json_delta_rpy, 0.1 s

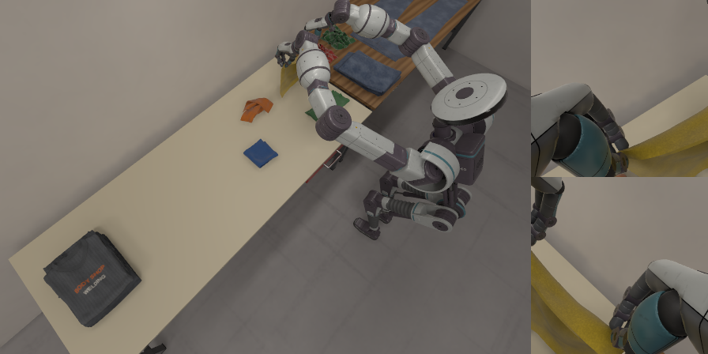R 992 -96 1096, 4 2 -100, 97 26 4, 0, tips 22 52 151, 30 67 153, 6 68 153. L 990 122 1092, 3 0 -100, -100 0 -3, 0, tips 21 -50 151, 29 -71 154, 6 -70 153. Base. Camera 270 1105 2178, 27 -33 -90, -74 -68 2

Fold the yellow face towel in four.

{}
